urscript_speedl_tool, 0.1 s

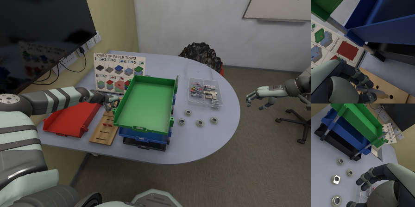R 437 400 340, 1 100 0, -83 1 56, 31, tips 13 17 104, 20 61 105, 5 61 105, -9 34 55. L -252 600 502, 1 100 1, -50 1 -86, 7, tips 13 -28 104, 20 -46 105, 6 -47 105, -8 -34 54. Base. Camera 706, 0 75 66, 100 0 0

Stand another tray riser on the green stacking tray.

speedl(in_tool([0.000, 0.000, 0.000, 0.00, 0.00, 0.00]), a=5) # right
rq_move(156) # right
set_thumb([0.000, 0.000, 0.000]) # right
set_index([0.000, 0.000, 0.000]) # right
set_middle([0.000, 0.000, 0.000]) # right
set_ring([0.000, 0.000, 0.000]) # right
speedl(in_tool([0.006, -0.001, -0.236, 0.00, 0.00, 0.00]), a=5) # left
rq_move(255) # left
set_thumb([0.000, 0.000, 0.000]) # left
set_index([0.000, 0.000, 0.000]) # left
set_middle([0.000, 0.000, 0.000]) # left
set_ring([0.000, 0.000, -0.013]) # left
set_base([0.000, 0.000, 0.00])
